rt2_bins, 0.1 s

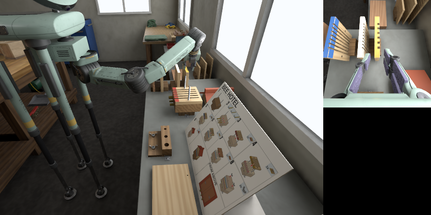R 814 72 192, 1 57 -82, 100 -2 0, 35. Base. Camera 598 -927 568, 3 83 -56, 100 -5 -2

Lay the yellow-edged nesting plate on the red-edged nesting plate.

0 128 133 119 128 128 128 187 128 128 128
